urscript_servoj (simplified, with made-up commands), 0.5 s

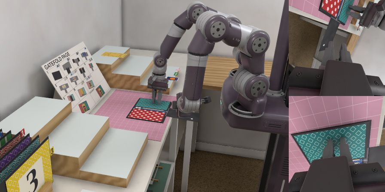R joints -11 35 23 95 -2 25 105, 461 -113 17, 5 -1 -100, -100 3 -5, 17. L joints 27 8 50 119 -101 -60 94, 320 110 108, 26 -82 -51, 16 -49 86, 17. Torso joints 707. Base. Camera 190 1340 713, 21 -89 -41, -97 -23 2
right: servoj([-0.1948, 0.6084, 0.3999, 1.6543, -0.0376, 0.4365, 1.8324])
right: rq_move(209)
left: servoj([0.4689, 0.1379, 0.8702, 2.0696, -1.7701, -1.0420, 1.6438])
left: rq_move(208)
set_torso([0.707])
set_base([0.000, 0.000, 0.0000])

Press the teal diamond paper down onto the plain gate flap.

right: servoj([-0.1781, 0.6642, 0.3509, 1.5580, -0.0234, 0.5221, 1.8018])
right: rq_move(208)
left: servoj([0.4690, 0.1365, 0.8693, 2.0708, -1.7702, -1.0419, 1.6448])
